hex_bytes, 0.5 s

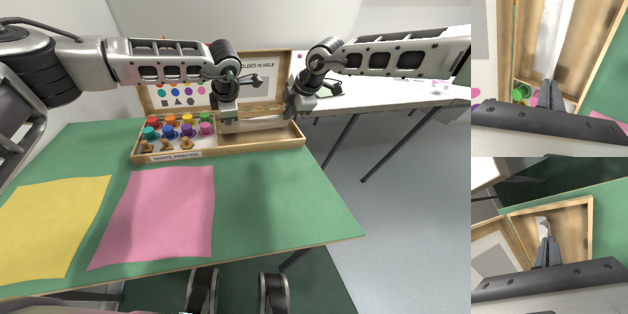R 175 295 472, -10 93 36, 13 37 -92, 2. L -24 296 442, 0 93 38, 13 37 -92, 2. Base. Head 4 47. Camera 386, 0 73 68, 100 0 0

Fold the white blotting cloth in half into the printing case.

7E562B6BE8958077EFF8D8136246C489A7FD810FFF800800800800800
